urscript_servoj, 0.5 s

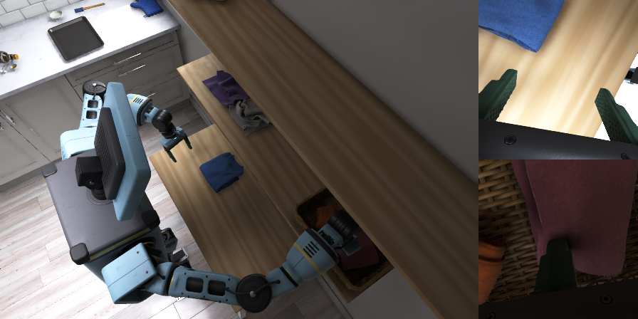R joints 108 48 -84 54 78 -95 9, 585 -502 1185, 20 -15 -97, -8 -99 14, 0. L joints 74 76 -87 129 83 -57 -25, 325 263 954, 10 -39 -92, -97 -26 0, 90. Torso joints 517. Base. Camera 158 -553 2236, 26 43 -87, 85 -53 -1
servoj([1.8844, 0.8303, -1.4621, 0.9508, 1.3556, -1.6566, 0.1610]) # right
rq_move(255) # right
servoj([1.2852, 1.3284, -1.5104, 2.2429, 1.4490, -0.9877, -0.4349]) # left
rq_move(46) # left
set_torso([0.517])
set_base([0.000, 0.000, 0.0000])

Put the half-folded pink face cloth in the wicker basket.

servoj([1.8759, 0.8258, -1.4529, 1.0039, 1.3572, -1.6688, 0.2156]) # right
servoj([1.2865, 1.3284, -1.5096, 2.2429, 1.4497, -0.9885, -0.4351]) # left
set_base([0.000, 0.000, 0.0001])
